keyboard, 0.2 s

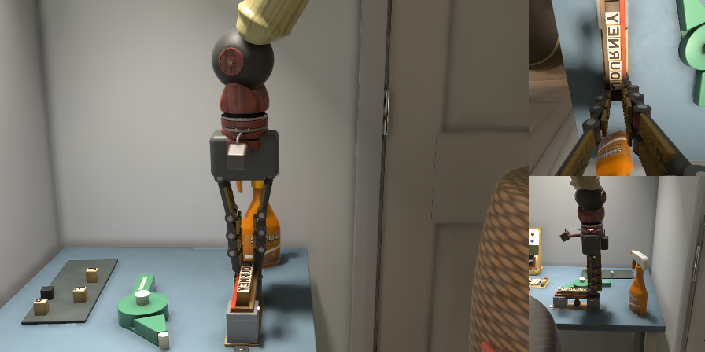R -26 307 778, 1 100 3, -100 1 4, 15. Base. Camera 381, 0 24 97, 100 1 0

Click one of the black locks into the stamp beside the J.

> a1 r9 w1 x15
